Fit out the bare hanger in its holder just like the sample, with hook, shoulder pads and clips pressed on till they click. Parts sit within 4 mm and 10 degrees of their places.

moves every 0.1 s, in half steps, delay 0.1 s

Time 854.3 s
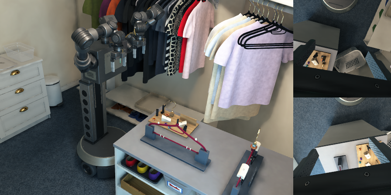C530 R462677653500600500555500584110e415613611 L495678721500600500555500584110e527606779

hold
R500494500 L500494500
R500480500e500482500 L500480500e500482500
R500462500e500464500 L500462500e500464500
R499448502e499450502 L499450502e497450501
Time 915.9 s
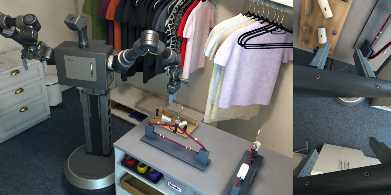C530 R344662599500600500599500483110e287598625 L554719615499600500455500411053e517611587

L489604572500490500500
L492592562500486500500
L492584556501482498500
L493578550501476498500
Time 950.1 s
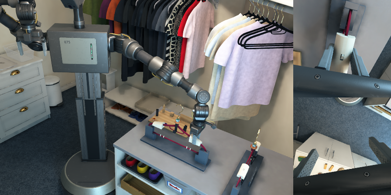C530 R359625568501600500600499504110e298561581 L585740541500600500442500418035e538645575

L501530503
L501536503
L501542503
L506506496
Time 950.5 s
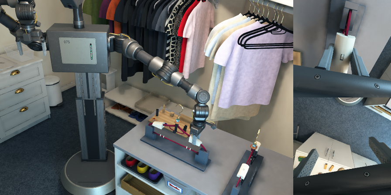C530 R358625569501600500600499504110e298561581 L585740541500600500442500418035e539646577

hold
hold
hold
hold
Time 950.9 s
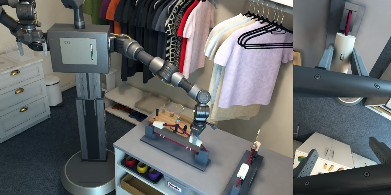C530 R359625568500600500600500504110e298561581 L585740541500600500442500418035e538645576

hold
hold
L503504499
L503500499
L503496499
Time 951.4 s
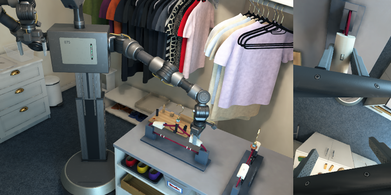C530 R359625568500600500600500504110e298561581 L585740541500600500442500418035e538645575

L503494499
hold
hold
hold
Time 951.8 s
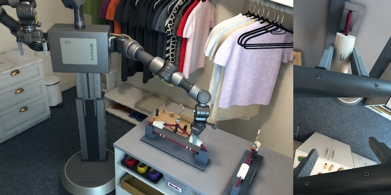C530 R360625568500600500600500504110e298561581 L585740541499600500442500418035e538645575

L501496498498500499517
hold
hold
hold
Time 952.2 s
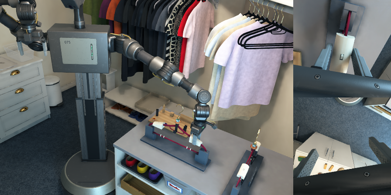C530 R360625568500600500600500504110e298561581 L585739541500600499442499418052e538644575

hold
hold
L500484500
L499466502
L500450504504504500500
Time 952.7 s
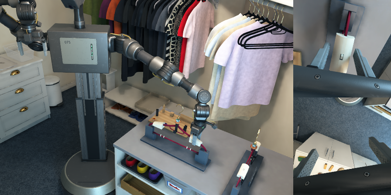C530 R360625568500600500600500504110e298561581 L585738541500600499442499418052e537641574

L499442513507510499500
L500436535511518500500
L501434562514524502500
L501436590518528504500
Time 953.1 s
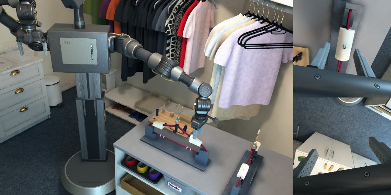C530 R360625568500600500600500504110e298561581 L585726545500600505435504424052e533631569

L498442611520528505480
L489450622519530506500e468466474
L474456625519530506500e459474470
L458464622519530506500e450480464
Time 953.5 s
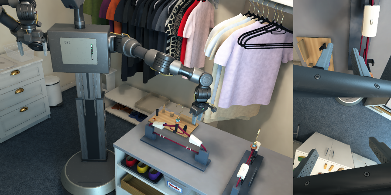C530 R360625568500600500600500504110e298561581 L585715567499599517421510439032e527624563

L445472618522528505500e442494458
L432476612522526505500e436514458
L422482610522526505500e431530458
L417488610521526507500e435548464
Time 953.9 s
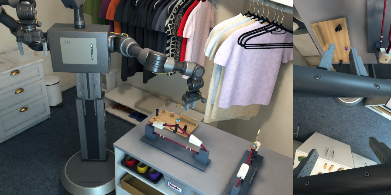C530 R360625568500600500600500504110e298561581 L574709590501596529411514456032e514626555

R500500500 L418492608521526507500e445550471
L418500608520524509500
L416502607520524509500
L416510607521524512500
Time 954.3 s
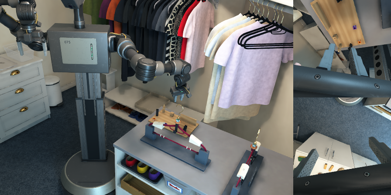C530 R360625568500600500600500504110e298560581 L558707611503591540405514474032e504636551

L417516605520524514500
L418526603520524514500
L422532599520524514500
L432540588520522514500
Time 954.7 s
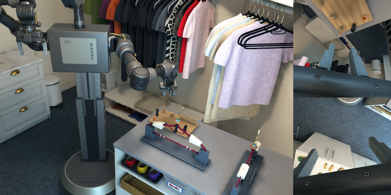C530 R360625568500600500600500504110e298560581 L542711631504586551401509492032e497651551

L446546570518518513500
L466546546513514510500
L482538525509510509500
L494524508
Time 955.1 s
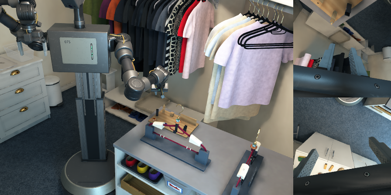C530 R360625568500600500600500504110e298560581 L532720644504580560400502505032e491665555

hold
hold
hold
R500504500e499506502 L500502500e502500496
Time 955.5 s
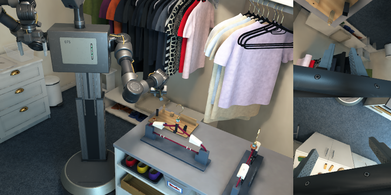C530 R360625568500600500600500504110e298560581 L532722644504579561400500506032e490667555

R500514500e499516502 L500514500e501512498
R500530500e500532500 L500532500e501530498
R500546500e499544497 L500546500e497544501
R500556500e498550495 L500554500e495552502
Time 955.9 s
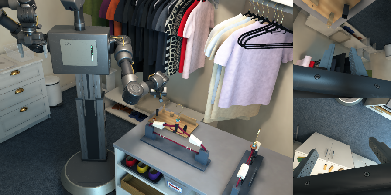C530 R360631568500600500600500504110e298566581 L532728644504579561400500506032e491672555

R500552500e499548497 L500550500e497550501
R500546500e500546500 L500546500e498546499
R499544502e500546500 L500546500e500544500
R499544502e500544500 L500546500e498544499
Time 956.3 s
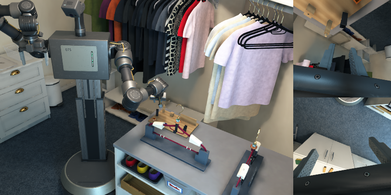C530 R360641568500600500600500504110e297575580 L532738644504579561400500506032e490682555

R500544500e500544500 L500544500e498544499
R500542500e500544500 L500542500e500544500
R500536500e502540505 L500534500e503538497
R500520500e503528508 L500520500e504524495
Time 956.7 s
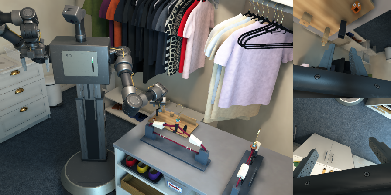C530 R360649568500600500600500504110e297584581 L532746644504579561400500506032e490690555

hold
hold
hold
L499502502
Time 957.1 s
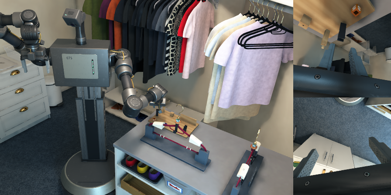C530 R360650568500600500600500504110e298586581 L532747644504579561400500506032e491691555

R500502500
L501504503
L503510508
L505522513
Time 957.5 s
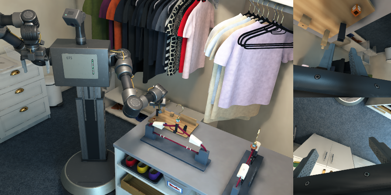C530 R360650568500600500600500504110e298586581 L532747645504579561400500506032e491692555

L507536523
L507544527
L504542526
L502536521500500500500
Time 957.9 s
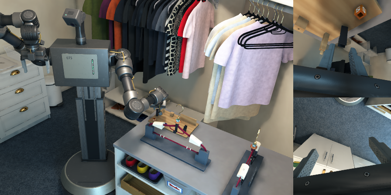C530 R360650568500600500600500504110e298586581 L533755649504579561400500506032e493700560

L502528516
L501522512
L499512506
hold
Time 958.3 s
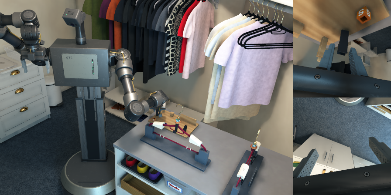C530 R360650568500600500600500504110e298586581 L534760652504579561400500506032e493704562

hold
L500500500500500500468
hold
hold
hold
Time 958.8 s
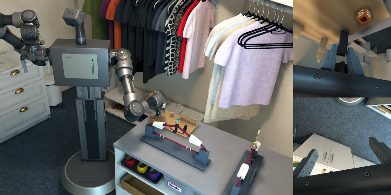C530 R360650568500600500600500504110e298586581 L534760652504579561400500506018e493704562

hold
hold
L500482500
L499464497
L499444482500504500500
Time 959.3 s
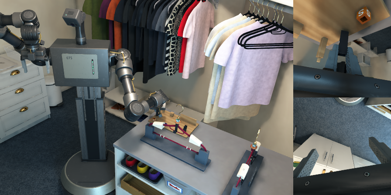C530 R360650568500600500600500504110e298586581 L534758652504579561400500506017e494702561

L499432462500508500500
L497422433500510500500
L494418412500508500500
L494420396500508500500
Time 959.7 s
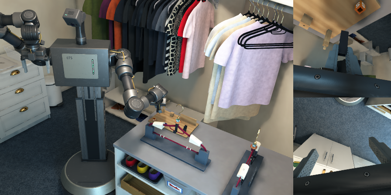C530 R360650568500600500600500504110e298586581 L533744643507579561401500511017e488687552

L494426392499508502500
L494432387499508502500
L495436386500508500500
L495440384500508500500e422414484
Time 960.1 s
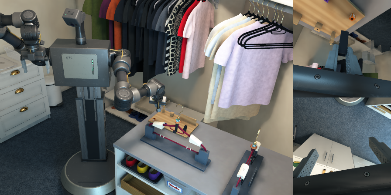C530 R360650568500600500600500504110e298586581 L532729621510580559401500516017e472669546

L496444382500508500500
L497448380500508500500
L499454377500508500500
L503462376499510502500
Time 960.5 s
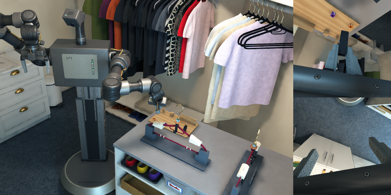C530 R360650568500600500600500504110e298586581 L531718597513580559402500522017e460654545

L508472374499512502500
L514488377499512502500
L519506381497514501500
L529528388497514503500e544486496
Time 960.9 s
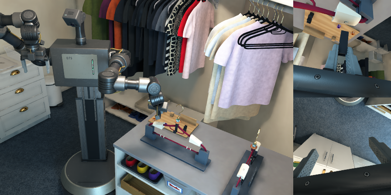C530 R360650568500600500600500504110e298586581 L532713572517579558404499530017e460647545

L541548395497516503500e563500498
L556564405497516501500
L568576412499518502500
L578584425500516500500
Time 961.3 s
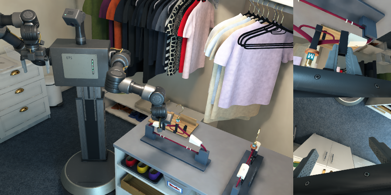C530 R360650568500600500600500504110e298586581 L541722552523580555408499540017e475649544

L586588436498516499500
L590590451499516497500
L593588463501516498500
L590580481501514498500
